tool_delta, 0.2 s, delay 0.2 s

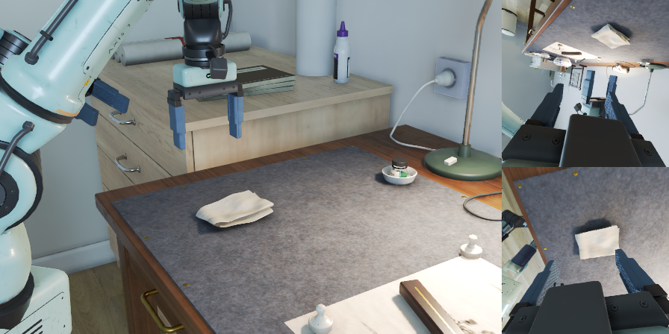R -81 313 937, -1 100 0, 87 1 49, 94. L -254 270 961, 82 38 -43, 47 0 88, 70. Camera 464, -1 37 93, 100 3 0

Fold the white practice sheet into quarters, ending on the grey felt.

done
